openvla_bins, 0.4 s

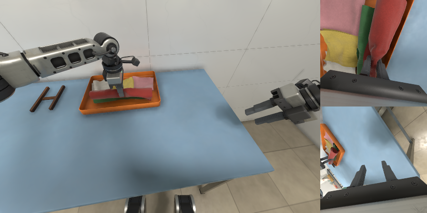R 314 33 409, -54 40 75, 77 58 24, 46. L -173 -64 555, -1 64 77, 15 76 -63, 16. Base. Head 0 49. Camera 442, 0 -66 -75

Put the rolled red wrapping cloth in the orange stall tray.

128 128 128 128 128 128 106 128 130 128 128 128 128 31 128 128 128 128 128
